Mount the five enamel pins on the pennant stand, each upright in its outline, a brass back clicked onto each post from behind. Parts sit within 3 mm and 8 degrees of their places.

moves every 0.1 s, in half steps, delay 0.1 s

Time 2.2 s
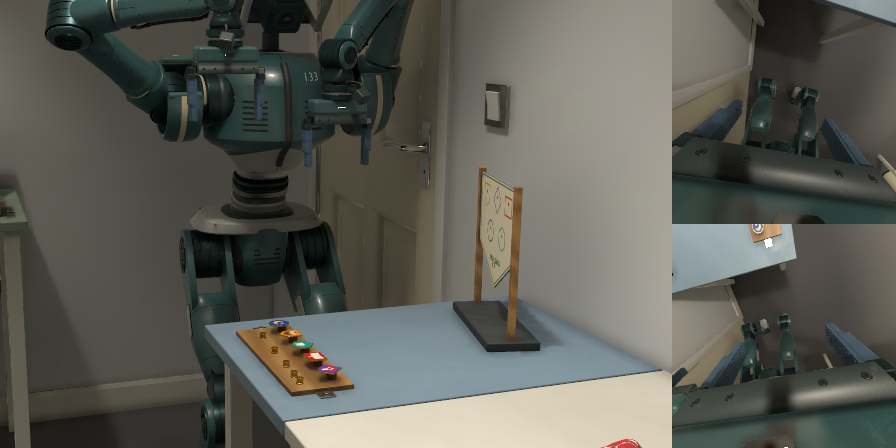C511 R451543704500600500407500464110e378501717 L501570747500600501407500464110e538468792

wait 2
B500498502
B500495504
B501493505
B501491507
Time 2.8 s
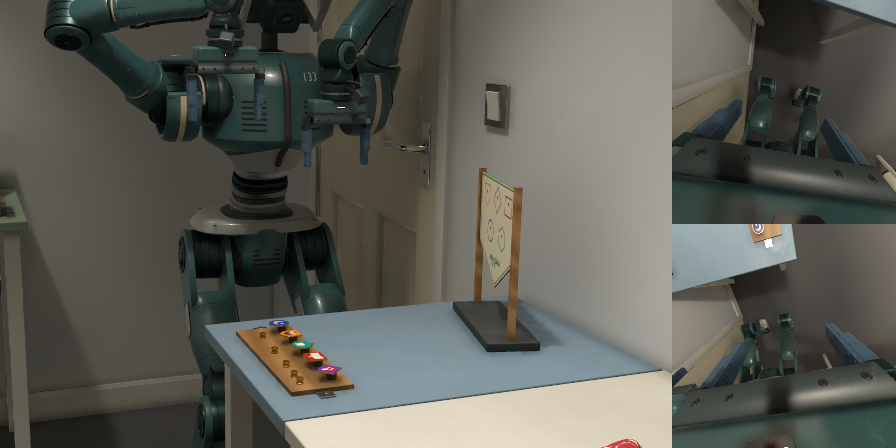C511 R450543703500600500407500463110e377501716 L500570747500600501407500463110e537468792

B501489509
B501487511
B502485512
B502483513
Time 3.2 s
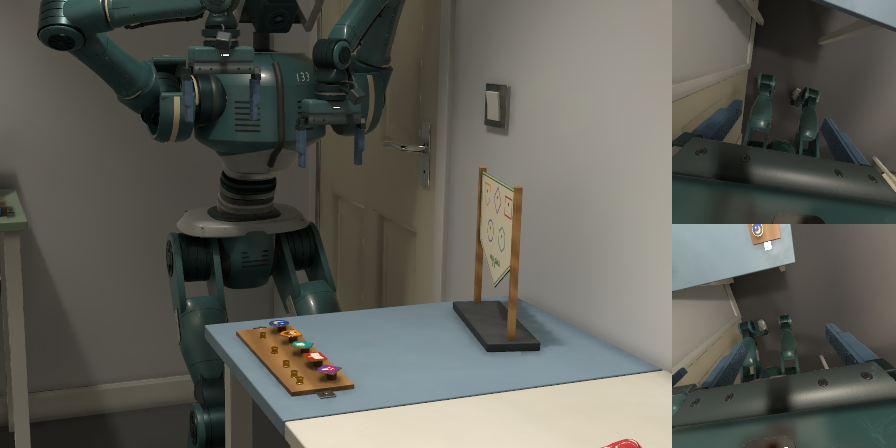C511 R449543700500600500408500460110e375501710 L497570745500600501408500460110e532468792

B502481515
B502479517
B503477519
B503475520
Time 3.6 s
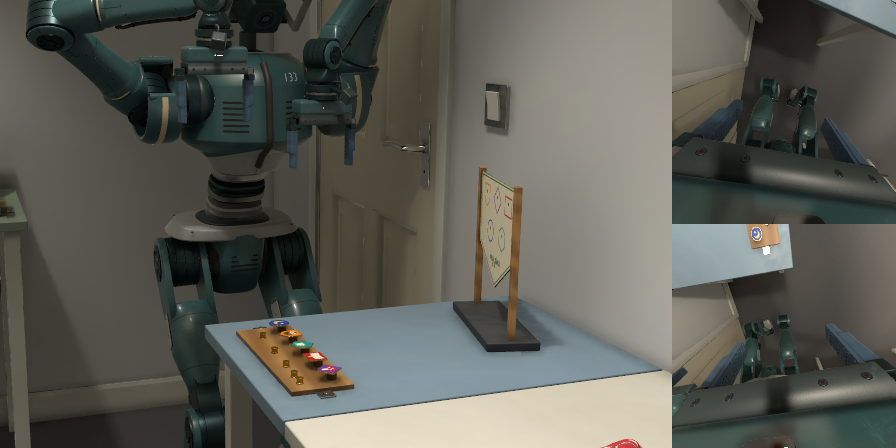C511 R446543695500600500410500455110e372501702 L492570743500600501410500456110e525468791

B503473521
B503472522
B503471524
B503469525
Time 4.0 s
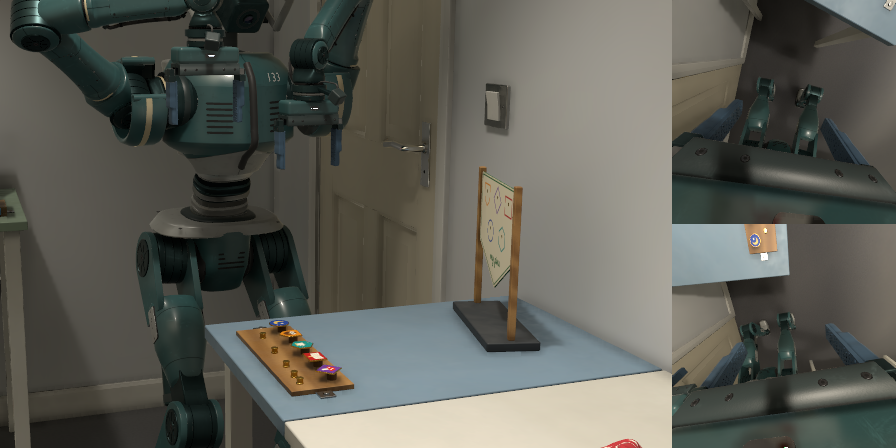C511 R443543689500600500414500449110e368501690 L485570739500600501414500450110e515468790

B504468526
B504466527
B504465528
B504464528
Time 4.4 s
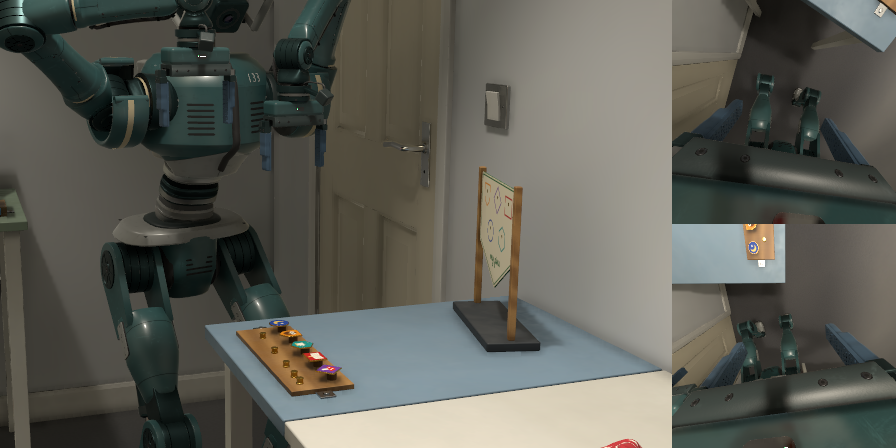C511 R440543680500600500418500442110e365501675 L478570734500600501418500443110e503468787

B505464529
B505463530
B505462531
B504461531
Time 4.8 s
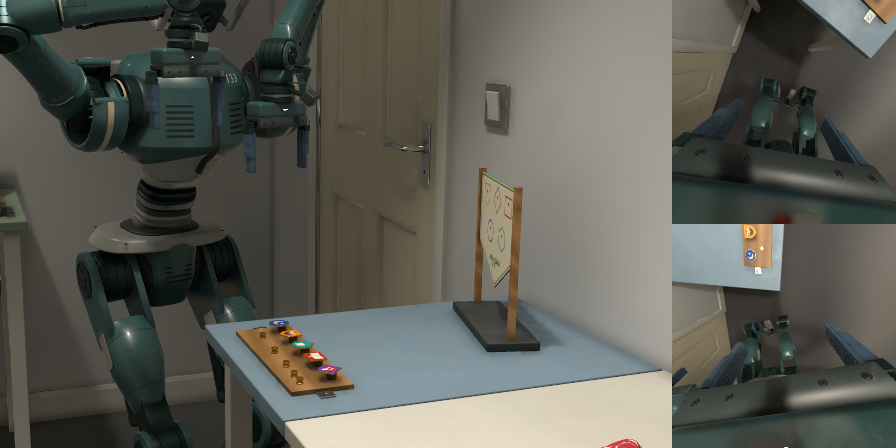C511 R437543671500600500424500435110e363501659 L470570728500600501424500435110e490468783

B504461531
B505461532
B505460532
B505460532
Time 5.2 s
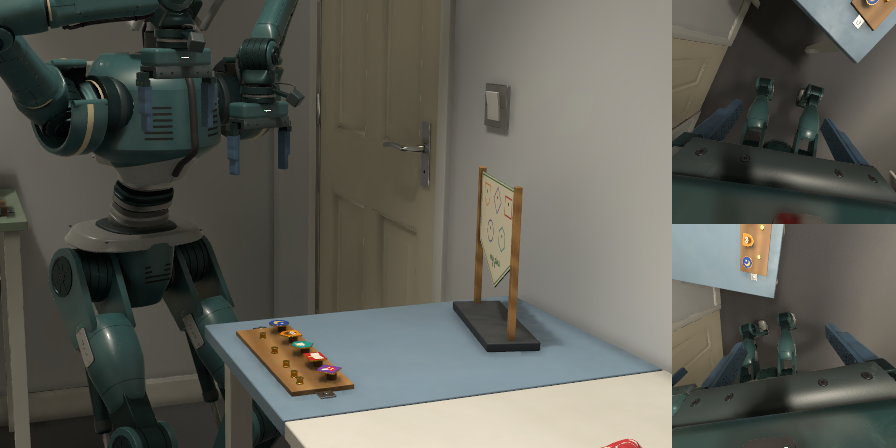C511 R435543661500600500431500428110e363501642 L462570721500600501430500428110e477468777

B505460532
B505460532
B505461531
B504461531
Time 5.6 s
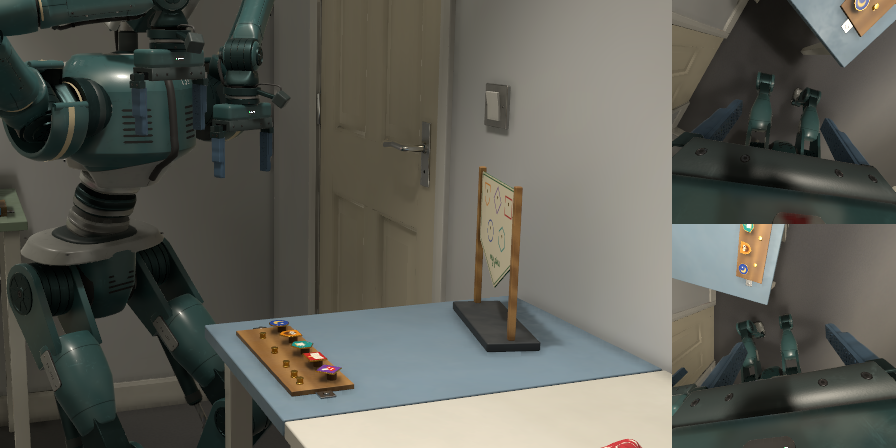C511 R434543650500600500438500422110e364501624 L455570712500600501438500422110e464468770

B504462531
B505462531
B505463530
B504464529
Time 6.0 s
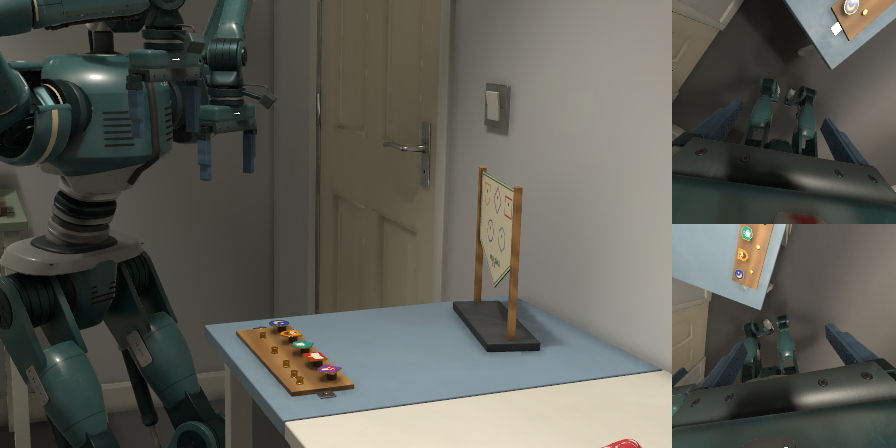C511 R434543640500600500446500416110e367501608 L449570704500600501445500416110e453468762

B504465528
B504466527
B504467526
B504468525
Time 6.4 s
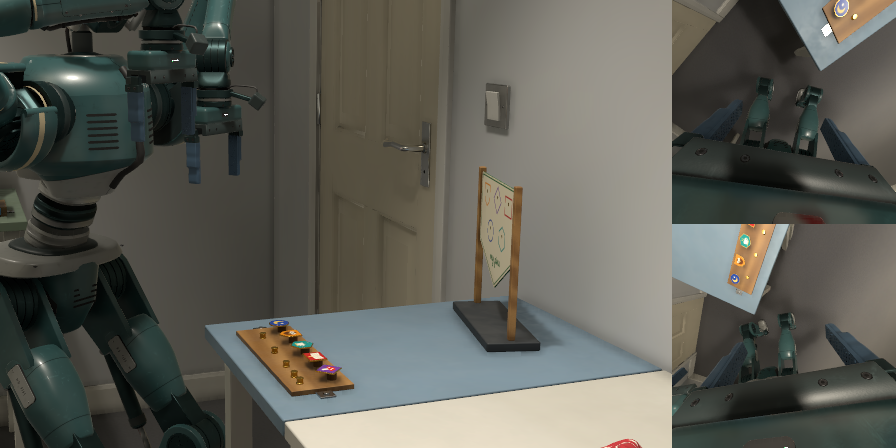C511 R435543631500600500453500412110e370501593 L444570696500600501453500412110e443468754

B503470524
B503471523
B503473522
B503474521
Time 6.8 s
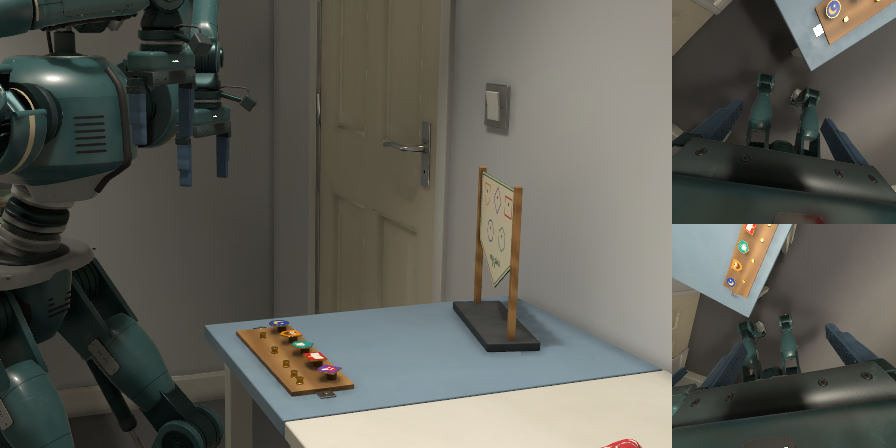C511 R436543623500600500459500409110e374501581 L441570689500600500459500409110e435468747

B503476520
B502478518
B502480516
B502482514
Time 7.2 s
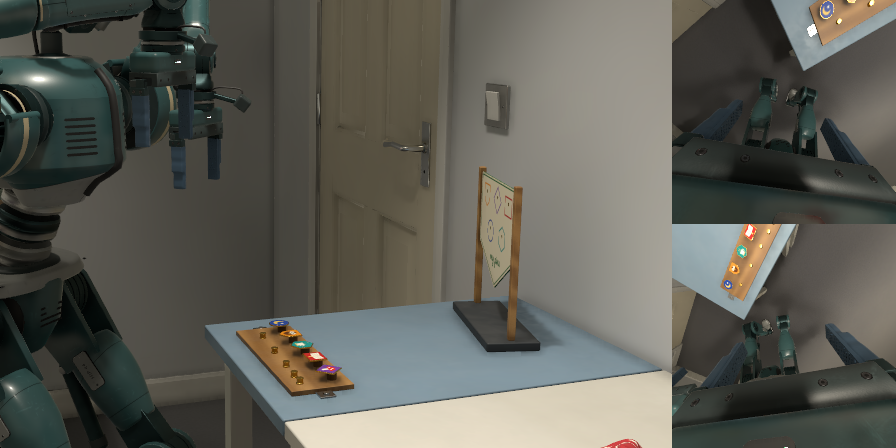C511 R437543617500600500465500406110e378501572 L439570684499600500464500407110e430468741

B502484513
B501486512
B501487510
B501490508
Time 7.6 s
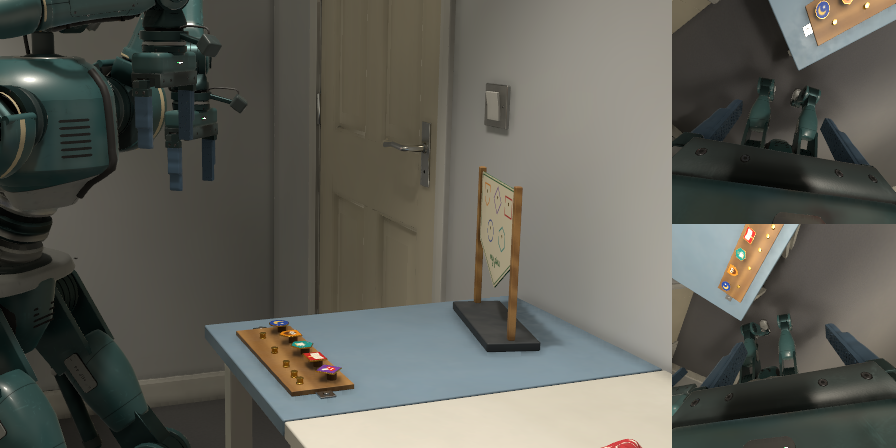C511 R438543614500600500468500405110e381501566 L437570680499600500468500405110e426468737

B501492506
B501494504
B500496503
hold
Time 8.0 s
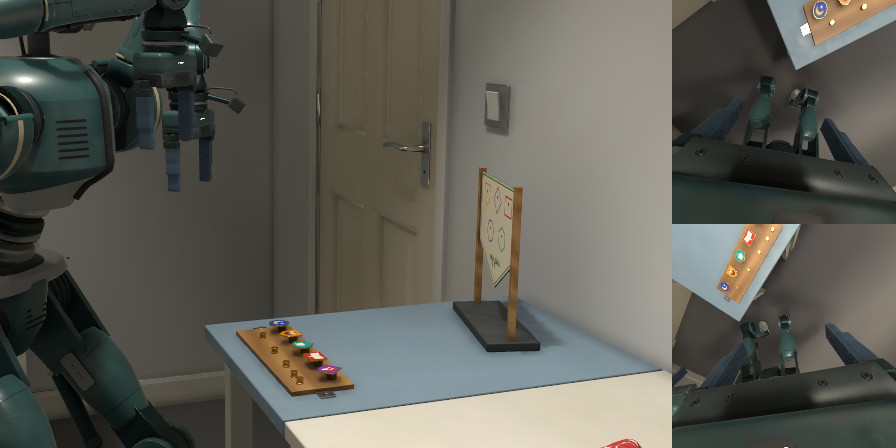C511 R439543612500600500469500405110e382501563 L437570678499600500469500405110e425468735

B500499502
B501496505
B501492508
B501489512
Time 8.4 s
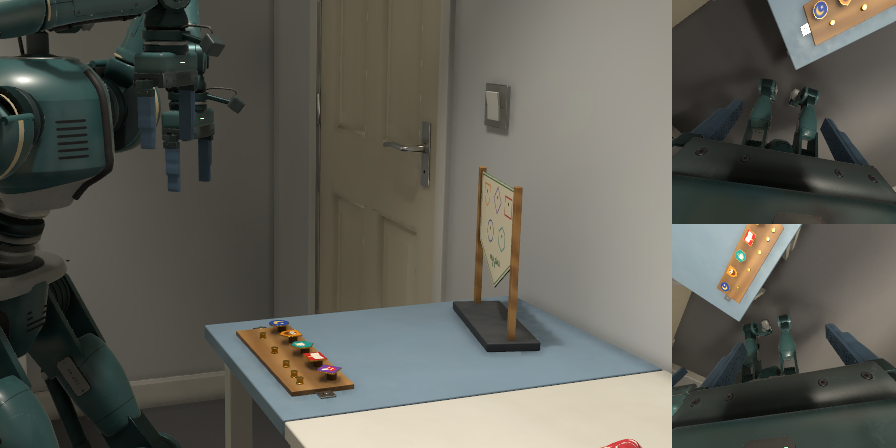C511 R440543611500600500471500404110e384501562 L437570678499600500471500404110e424468734

B501486515
B502483518
B503480521
B503477525
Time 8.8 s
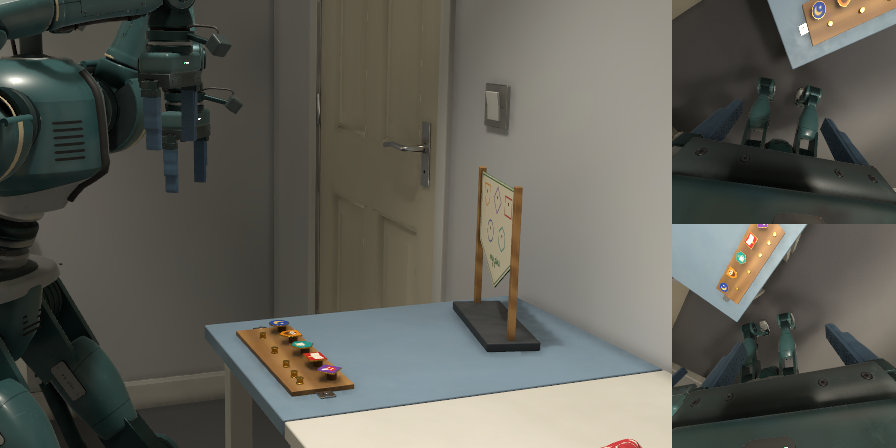C511 R442543608500600500476500403110e389501556 L436570674499600500476500403110e420468730

B503475528
B503473530
B503471532
B504469534
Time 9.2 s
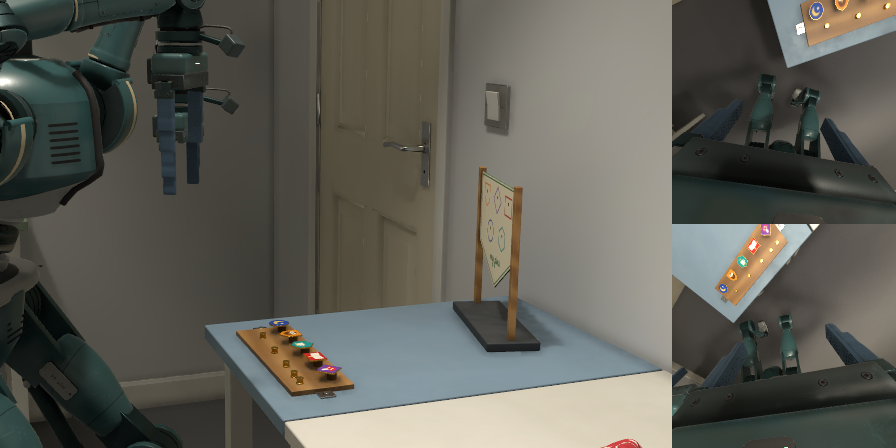C511 R447543604500600500485500401110e399501547 L434570669499600500485500401110e413468723

B504467536
B504465538
B505464540
B505463541
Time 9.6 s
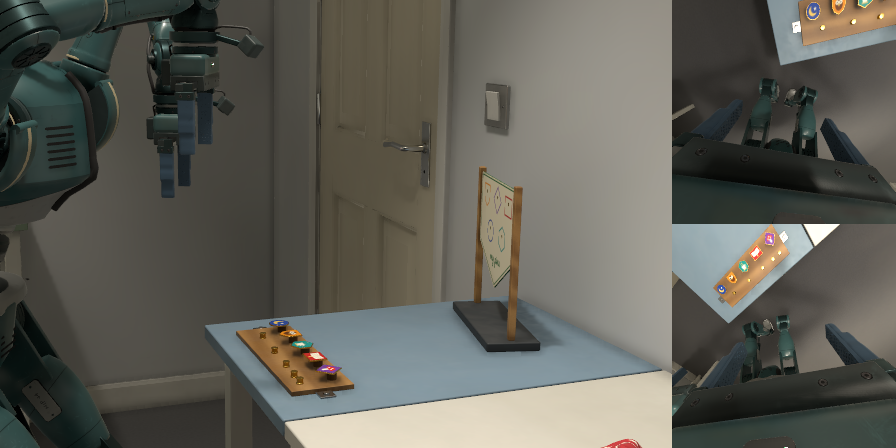C511 R453543599500600500497500400110e412501537 L433570662499600500496500400110e406468714

B505462541
B505461542
B505461542
B505462542
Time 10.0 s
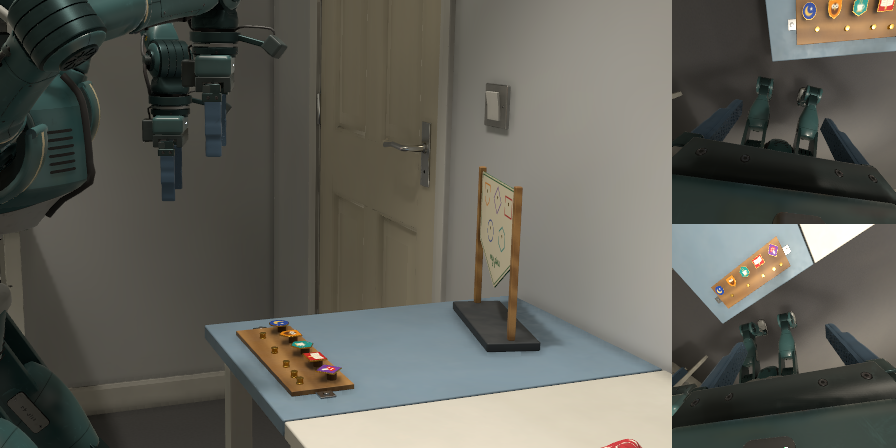C511 R461543594500600500509500400110e428501527 L433570654499600500509500400110e399468701

B505462542
B505462542
B505463541
B505464539
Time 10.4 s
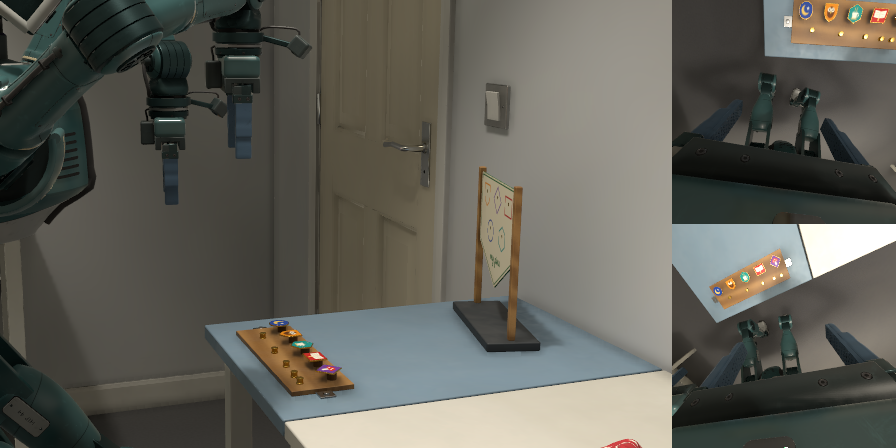C511 R469543590500600500522500403110e445501519 L433570646499600500522500402110e394468689

B504465538
B504467536
B504469534
B504471532
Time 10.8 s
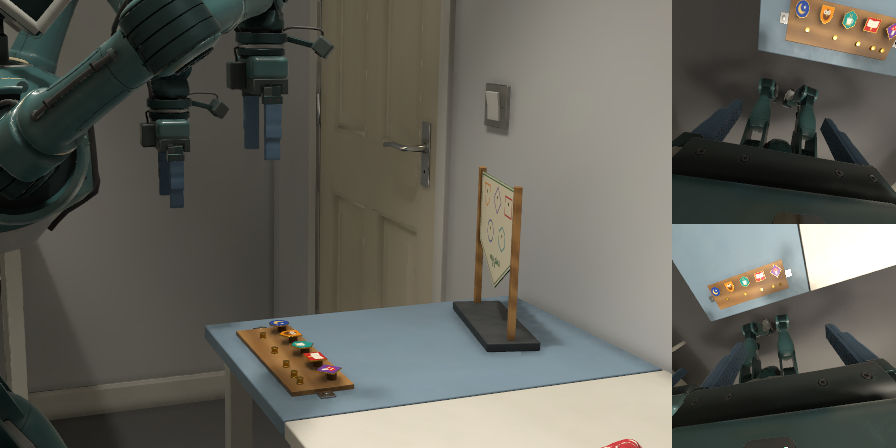C511 R476543587500600500533500406110e461501515 L435570639499600500533500405110e391468678

B503473530
B503475528
B503477525
B502480522
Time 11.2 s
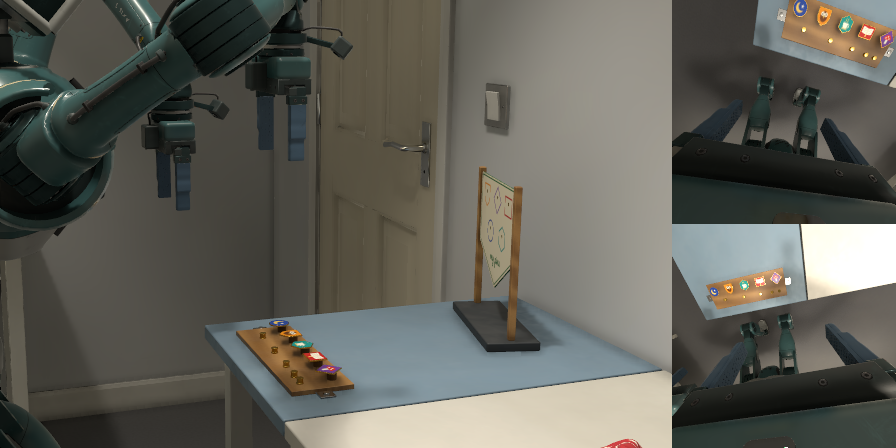C511 R482543586500600500541500409110e473501512 L437570634499600500541500409110e390468669

B502483518
B501486515
B501489512
B501492509
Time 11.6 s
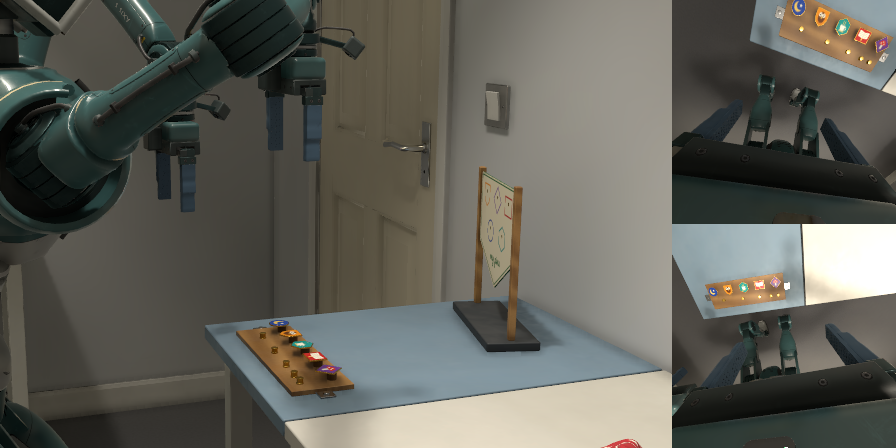C511 R486543586500600500545500411110e480501511 L438570631499600500545500411110e389468663

B501495505
hold
hold
hold
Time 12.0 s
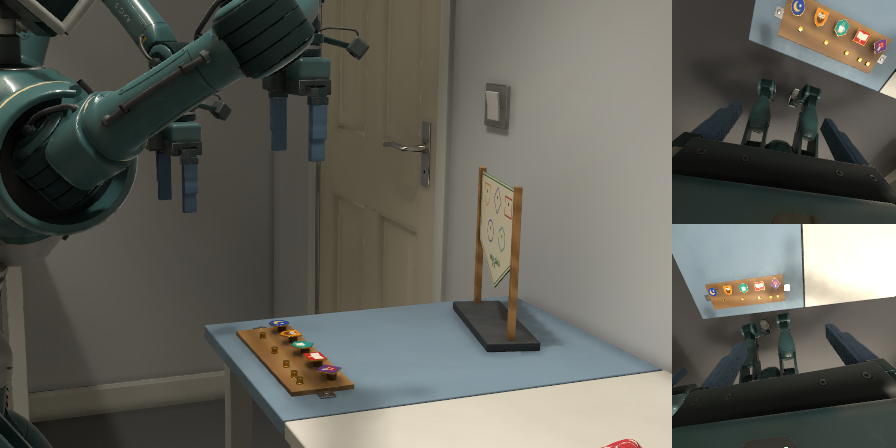C511 R487543586500600500546500411110e481501511 L438570631499600500546500411110e389468663

B505499500
B518497500
B534495501
B545494501
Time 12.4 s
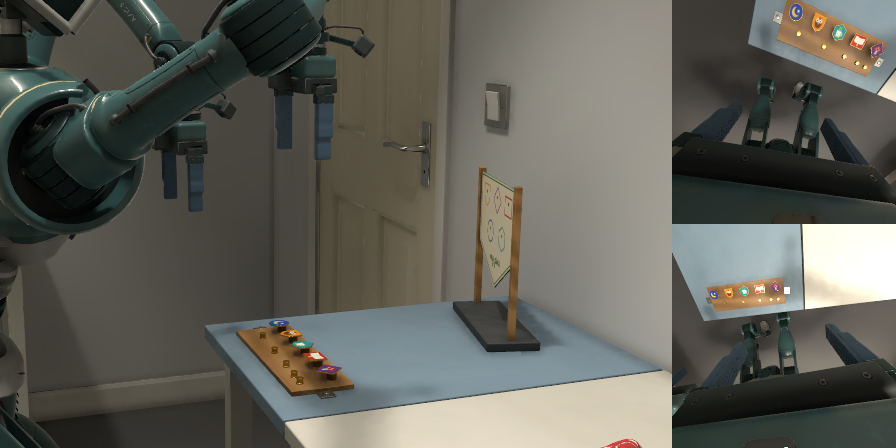C511 R493543588501600501546500411110e489501514 L445570633500600500546500411110e396468665

B546493500
B538494500
B524496500
hold
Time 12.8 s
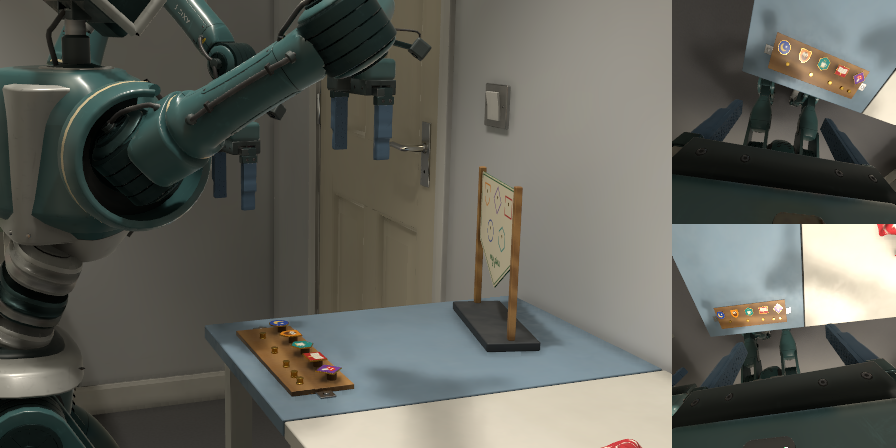C511 R510543594500600500546500411110e505501519 L462571639499600500546500411110e412468670

hold
hold
hold
hold
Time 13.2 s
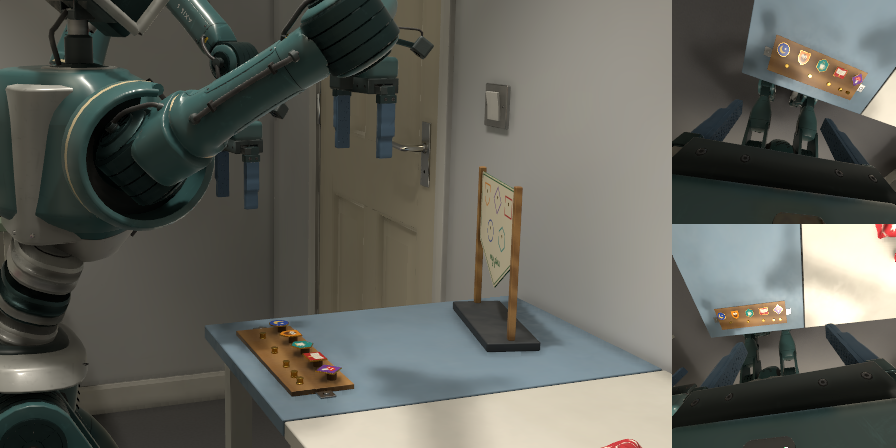C511 R509543594500600500546500411110e504501519 L461570639499600500546500411110e412468670

hold
hold
hold
L503502493494494500500
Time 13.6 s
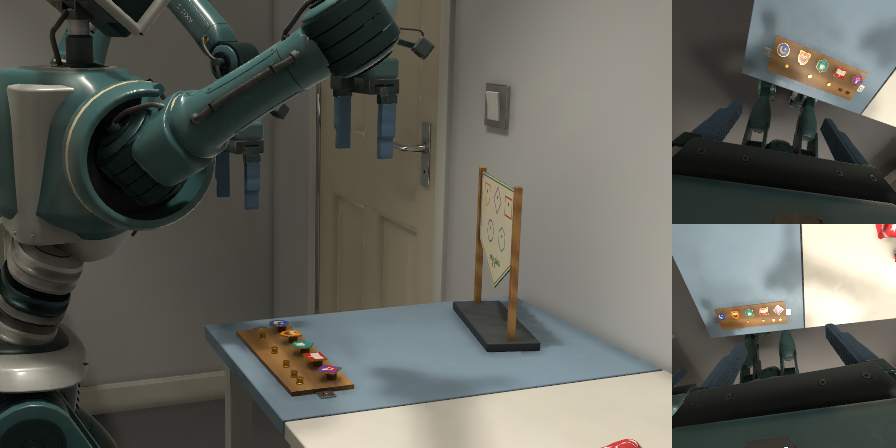C511 R509543594500600500546500411110e504501519 L461570639499600500546500411110e412468670

L509508478484484498500
L515512461473472498500
L523512447461460500500e526526544
L533508438450446502500e533536560
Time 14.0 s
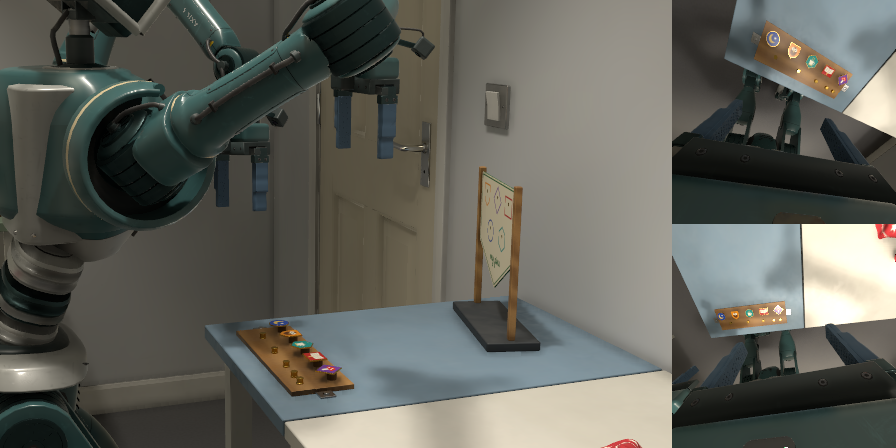C511 R509543594500600500546500411110e504501519 L464573631502598481563484424110e416471676

L544504436441430507500e534546567
L556498438435418513500e535556571
L571494450430408520500e533568575
L582492472426398529500e530578578
